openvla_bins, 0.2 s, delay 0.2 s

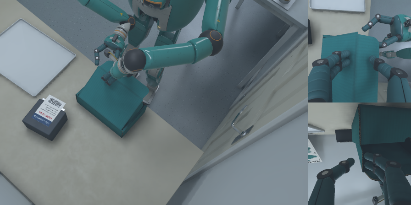R -218 -160 1157, -42 84 -34, 90 44 -3, 21, tips 0 -20 146, 12 18 147, -12 18 146. L -161 -115 1078, -43 7 90, 60 -72 35, 41, tips 0 29 146, 12 -28 147, -12 -29 146. Base. Camera 1963, 17 -42 -89

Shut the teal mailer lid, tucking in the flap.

111 125 121 140 146 121 43 128 128 128 128 128 128 128 128 128 128 128 128 128 128 128 82 128 128 128 128 128 128 128 128 128 128 128 128
